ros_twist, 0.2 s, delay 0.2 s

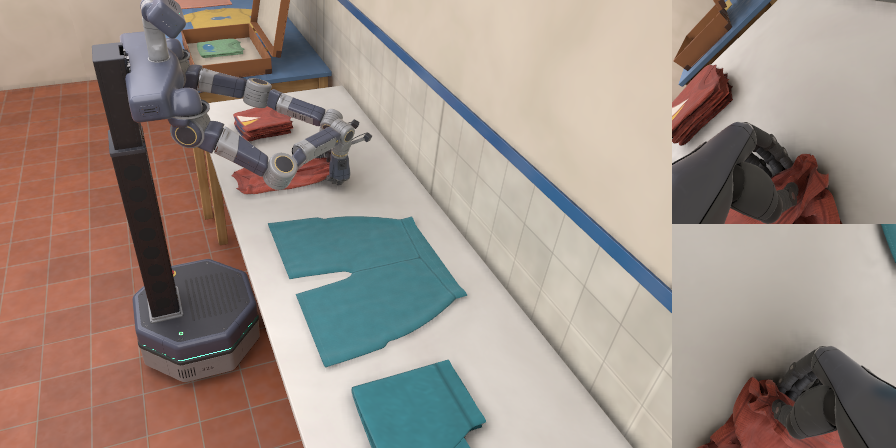R 599 -105 26, 0 74 -67, 0 -67 -74, 0, tips 16 42 122, 21 58 125, 4 57 124, -12 54 122, -27 55 110. L 600 28 15, 1 -7 -100, 0 -100 7, 19, tips 16 -33 122, 21 -66 125, 4 -69 125, -13 -67 122, -28 -69 109. Base. Camera -24 -1840 1226, 26 74 -62, 95 -33 1

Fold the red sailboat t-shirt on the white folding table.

right_twist: {linear: {x: 0.000, y: 0.000, z: 0.000}, angular: {x: 0.00, y: 0.00, z: 0.00}}
right_gripper: {position: 0.000}
right_thumb: {thumb_x: 0.000, thumb_y: 0.000, thumb_z: 0.000}
right_index: {index_x: 0.000, index_y: 0.000, index_z: 0.000}
right_middle: {middle_x: 0.000, middle_y: 0.000, middle_z: 0.000}
right_ring: {ring_x: 0.000, ring_y: 0.000, ring_z: 0.000}
right_little: {little_x: 0.000, little_y: 0.000, little_z: 0.000}
left_twist: {linear: {x: 0.000, y: -0.008, z: 0.001}, angular: {x: 0.00, y: 0.00, z: 0.00}}
left_gripper: {position: 0.004}
left_thumb: {thumb_x: 0.000, thumb_y: 0.000, thumb_z: 0.000}
left_index: {index_x: 0.001, index_y: 0.008, index_z: -0.002}
left_middle: {middle_x: 0.000, middle_y: 0.006, middle_z: 0.001}
left_ring: {ring_x: 0.000, ring_y: 0.000, ring_z: 0.000}
left_little: {little_x: 0.005, little_y: 0.007, little_z: 0.000}
cmd_vel: {linear: {x: 0.000, y: 0.000}, angular: {z: 0.00}}
